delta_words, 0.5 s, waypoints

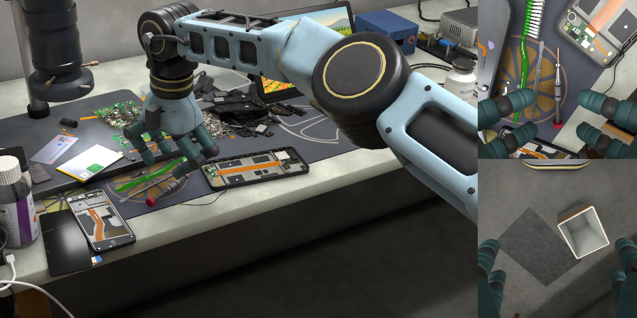R 597 494 573, 0 100 0, -96 0 29, 112, tips 19 -66 131, 19 66 131, -19 66 131, -19 -66 131. L -95 514 771, -5 100 3, 83 6 -56, 34, tips 19 24 110, 19 -26 112, -19 -26 112, -19 26 111. Camera 555, 1 54 84, 100 -1 0

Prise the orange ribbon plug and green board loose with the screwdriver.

R right 0 L right 0 close 21t500490499i500510497m500510498r500490498
